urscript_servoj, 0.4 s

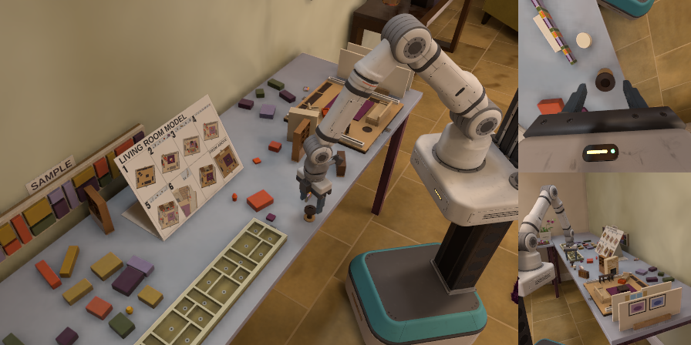R joints -4 42 113 -1 26 -23, 545 32 54, -1 -1 -100, -46 89 0, 64. Torso joints 572. Base. Camera 887 983 1102, -13 -72 -68, -99 16 1
servoj([-0.0672, 0.7329, 1.9656, -0.0103, 0.4547, -0.3987])
rq_move(106)
set_torso([0.572])
set_base([0.000, 0.000, 0.0000])

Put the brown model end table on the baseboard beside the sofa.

servoj([-0.0664, 0.7409, 1.9656, 0.0026, 0.4387, -0.4115])
set_base([0.000, 0.000, 0.0001])
